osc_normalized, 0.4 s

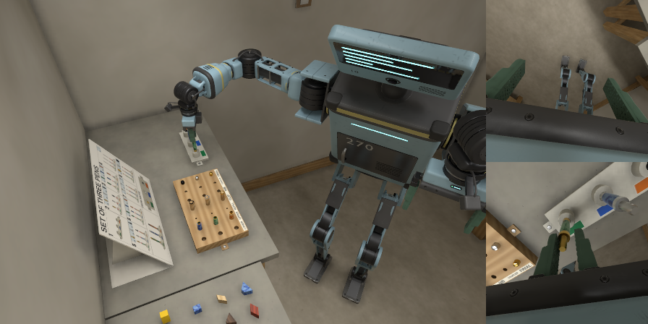R 260 -674 114, 0 0 -100, -85 -53 0, 22. L 484 192 412, 0 0 -100, 0 -100 0, 110. Base. Camera 1069 91 988, -61 -40 -68, -53 85 -2

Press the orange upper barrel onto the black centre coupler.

[0.002, 0.002, 0.058, 0.006, 0.001, 0.005, 0.59, 0.000, 0.000, 0.000, 0.000, 0.000, 0.000, -1.00, 0.000, 0.000, 0.000]
